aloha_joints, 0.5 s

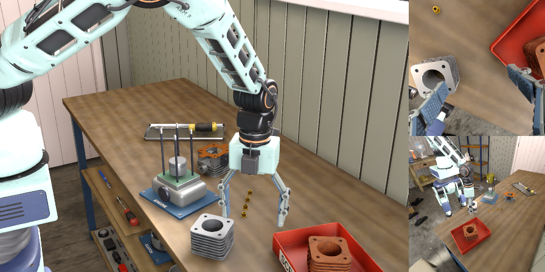R joints 41 53 41 107 -53 40 -19, 498 -82 112, 0 0 -100, 77 -64 0, 109. Torso joints 454. Base. Camera 97 -823 680, 33 85 -41, 93 -38 -3
[0.723, 0.929, 0.708, 1.868, -0.918, 0.707, -0.340, 0.79, 0.454, 0.000, 0.000, 0.000]

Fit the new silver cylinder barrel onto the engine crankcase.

[0.601, 0.825, 0.639, 2.105, -0.981, 0.546, 0.000, 0.81, 0.454, 0.000, 0.000, 0.000]
